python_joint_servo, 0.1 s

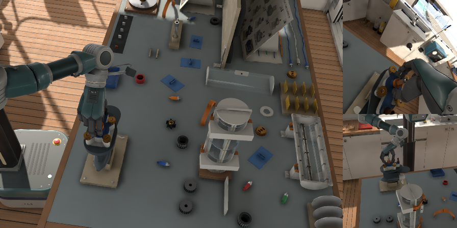R joints 95 63 -108 108 -116 106 -38, 468 -369 244, 0 -1 -100, -13 -99 1, 38, tips 15 21 124, 24 73 125, 6 73 125, -10 40 67, -22 39 60. Torso joints 829. Camera 596 -1042 1163, 9 62 -78, 100 -3 9
arm.servo_j([1.650, 1.108, -1.884, 1.889, -2.020, 1.854, -0.666])
arm.gripper.move(0.038)
arm.move_thumb(0.015, 0.021, 0.124)
arm.move_index(0.024, 0.073, 0.125)
arm.move_middle(0.006, 0.073, 0.125)
arm.move_ring(-0.010, 0.040, 0.067)
arm.move_little(-0.022, 0.039, 0.060)
torso.move(0.829)

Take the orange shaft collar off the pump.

arm.servo_j([1.650, 1.107, -1.882, 1.893, -2.019, 1.856, -0.663])
arm.move_middle(0.006, 0.074, 0.125)
arm.move_ring(-0.009, 0.040, 0.066)
arm.move_little(-0.021, 0.039, 0.060)
